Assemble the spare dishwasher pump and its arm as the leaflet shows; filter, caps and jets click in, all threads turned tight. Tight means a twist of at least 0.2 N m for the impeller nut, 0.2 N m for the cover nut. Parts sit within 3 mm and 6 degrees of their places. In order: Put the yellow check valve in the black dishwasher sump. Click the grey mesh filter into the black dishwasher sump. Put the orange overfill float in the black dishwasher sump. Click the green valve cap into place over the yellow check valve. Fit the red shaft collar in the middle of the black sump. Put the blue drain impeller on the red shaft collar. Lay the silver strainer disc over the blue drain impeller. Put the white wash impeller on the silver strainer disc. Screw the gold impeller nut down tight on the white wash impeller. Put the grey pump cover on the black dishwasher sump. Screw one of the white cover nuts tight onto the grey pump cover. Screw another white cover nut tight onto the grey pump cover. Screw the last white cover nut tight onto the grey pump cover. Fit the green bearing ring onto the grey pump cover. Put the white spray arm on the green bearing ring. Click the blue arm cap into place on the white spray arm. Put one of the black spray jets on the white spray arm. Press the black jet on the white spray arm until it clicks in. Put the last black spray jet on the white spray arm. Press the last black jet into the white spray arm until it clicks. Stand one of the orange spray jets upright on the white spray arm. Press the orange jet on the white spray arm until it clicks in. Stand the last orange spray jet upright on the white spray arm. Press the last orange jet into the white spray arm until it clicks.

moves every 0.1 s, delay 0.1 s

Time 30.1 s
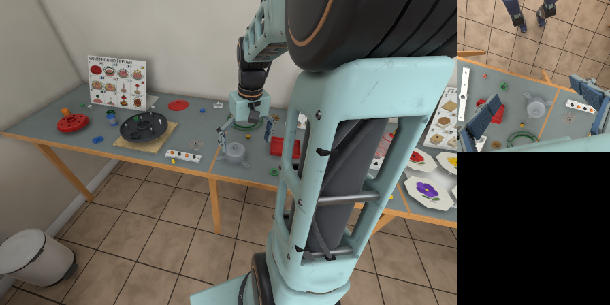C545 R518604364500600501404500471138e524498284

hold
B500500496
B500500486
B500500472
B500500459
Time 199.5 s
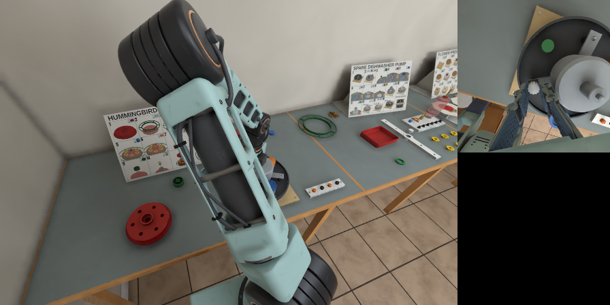C545 R522648361499600501567500574023e486518307

R501499501500552499500
R501499501500552500500
R501499501500543500511e480516500
R501499501500509499500
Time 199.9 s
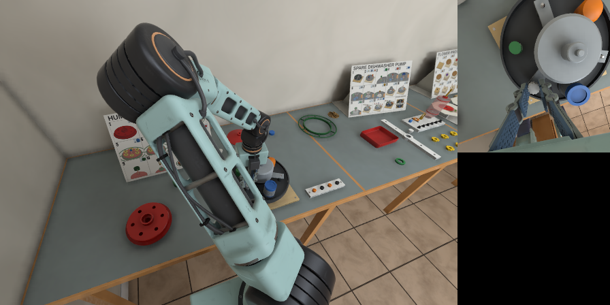C545 R522648360500600501600500506023e478524307

R501499500500470499500
R501500499499451500500
R500500500499448500500
R499500500500449500500
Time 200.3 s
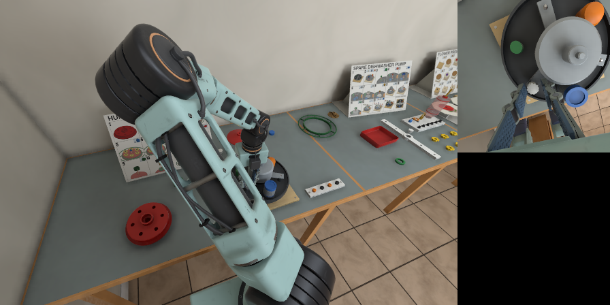C545 R522648361500600501595500530034e479522307

R500500499500449500500
R501500500500449501500
R500500500500449501500
R499500500500449500500
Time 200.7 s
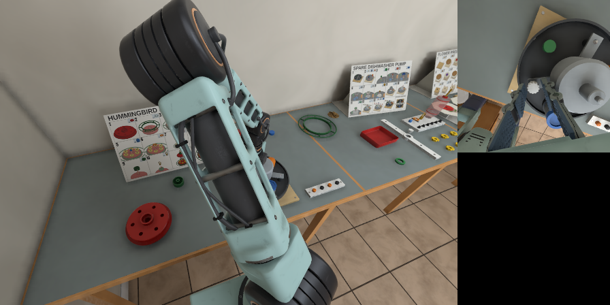C545 R522648361500600501546499589034e489516307

R499500500500449500500e516493500
R500500500500450500500
R500500500500449500500
R500500499500449500500
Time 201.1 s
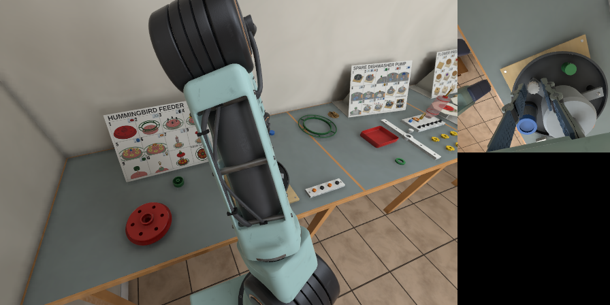C545 R522648361500600501471499596034e498512307

R500500500500449501500
R500500500500448501500
R500499500500449500500
R500500500500449500500
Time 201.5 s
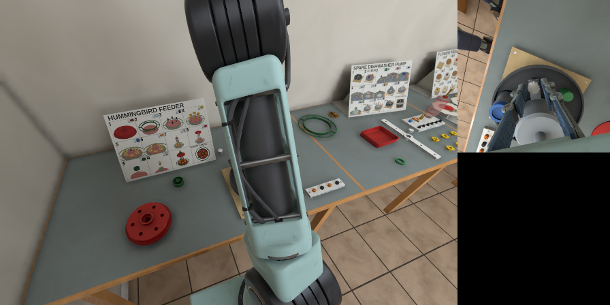C545 R522648361499600501412499548034e506510307

R500500500500449500500
R500500500500449500500
R500500500500449500500e511498501
R500500500500448500500
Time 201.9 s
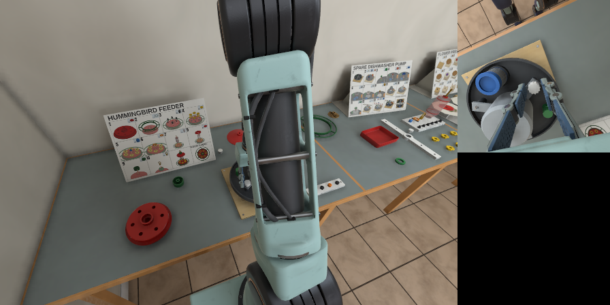C545 R522648361500600500404500472034e513509307

R500500500500450500500
R500500499500450501500
R500500500500448501500
R500500500500449500500
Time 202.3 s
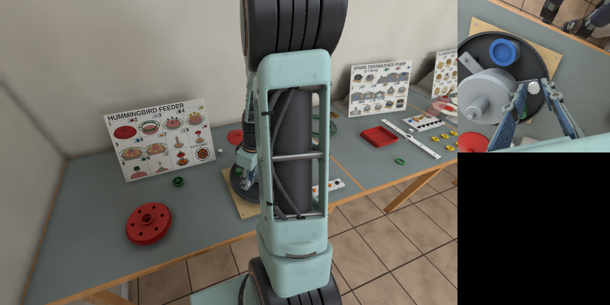C545 R522648361500600500451500413034e519508308

R499500500500449500500
R499500500500449500500
R500500500500453500500
R500500500500471500500
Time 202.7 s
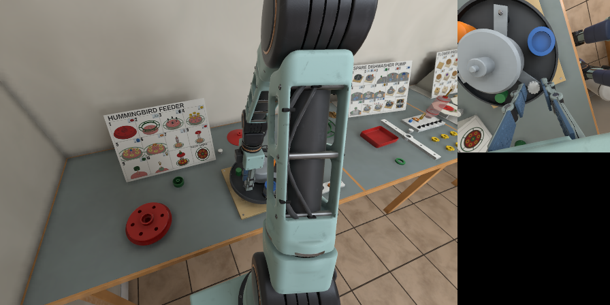C545 R522648361500600500527500404034e525508308

R500500500500491501500
R500500500500499501500e498500499
R501500500500500500466
hold
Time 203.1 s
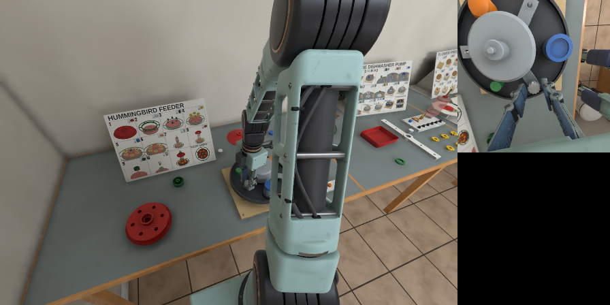C545 R522648361500600500551500414034e526508308

hold
hold
R500500500
hold
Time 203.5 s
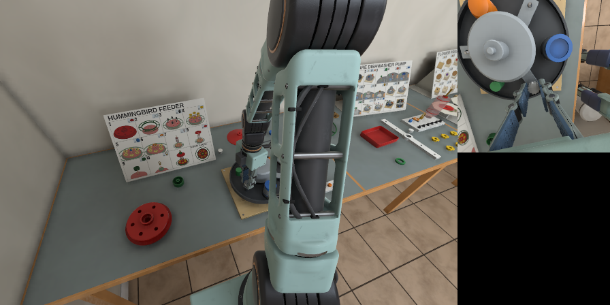C545 R522647361500600500551500414023e526508308

hold
hold
R500500500500522500500
R500500500500543500500
R500500500500552500500
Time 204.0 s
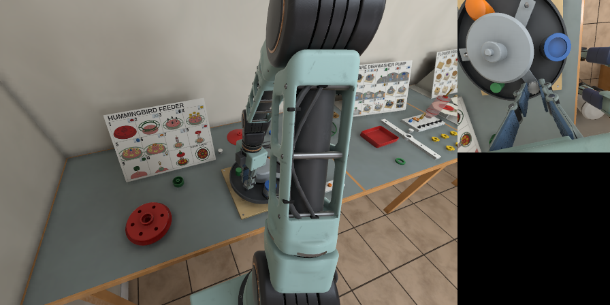C545 R522647361500600500540500409023e525508308

R500500500500551500500
R500500500499550499500
R500500500499552499500
R500500500500551500500
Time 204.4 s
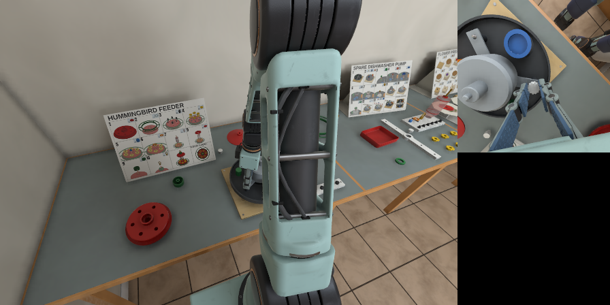C545 R522648361499600500464500407023e519508308

R500500500500552500500
R500500500499552500500
R500500500499550500500
R500500500499551500500e482503500
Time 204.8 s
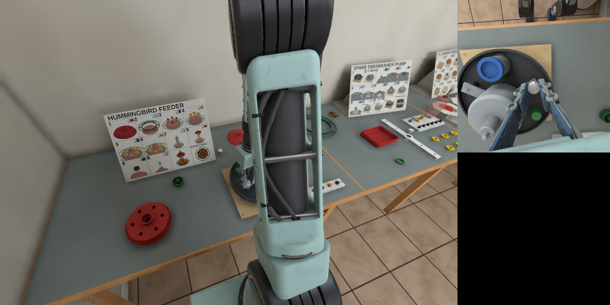C545 R522648361499600501409500459023e514508307

R500500500500551500500
R500500500500552500500
R501500500500552500500
R501500500500550500500
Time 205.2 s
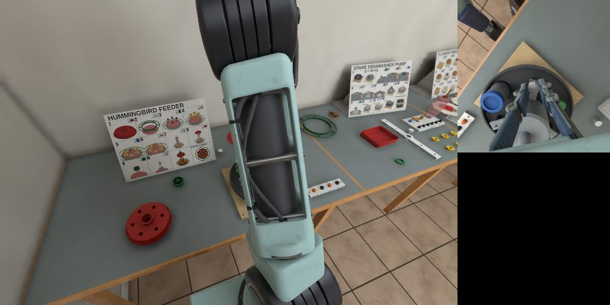C545 R522648361499600501407499536023e507510307

R501500500499551500500
R501499500499552500500
R501499500500552499500
R501499500500551499500
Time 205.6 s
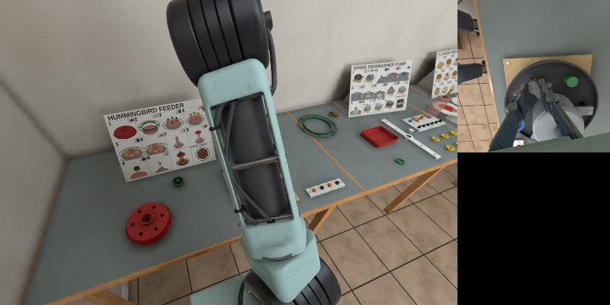C545 R522648361499600501458499591023e500512307

R501499500500551499500e476510500
R501499500499552499500
R501499501499551499500
R501499501500550499500
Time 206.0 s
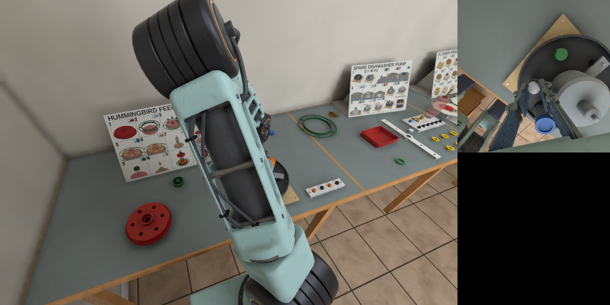C545 R522648360499600501534499594023e491516307

R501499501500551499500
R501499501500551499500
R501499501500551500500
R501499501500551500500e477518500
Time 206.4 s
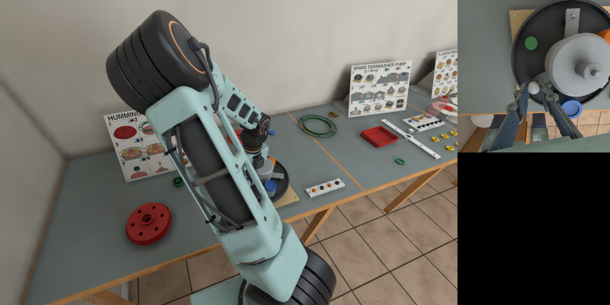C545 R522648360500600501590500543023e482521307

R501499501500545500510
R501499501500509499500
R501499501500470499500
R500500499499451500500
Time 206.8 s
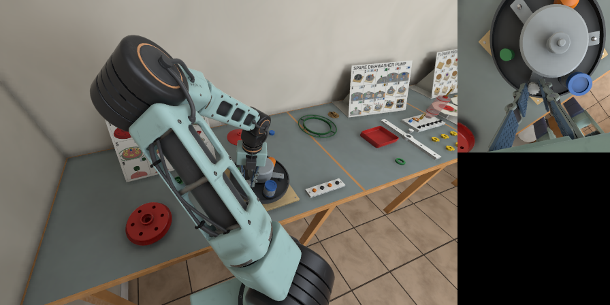C545 R522648361500600501600500494031e475526307

R500500499499448500500
R500500500500448500500
R500500500500448500500
R500500500500448500500
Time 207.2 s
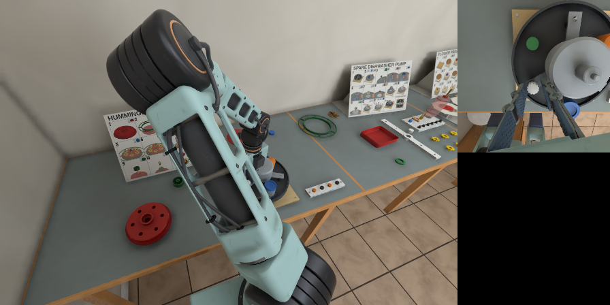C545 R522648361500600501577500564033e484519307

R500500500500448500500e519490500
R500500499500448501500
R500500499500449501500
R500499500500449500500
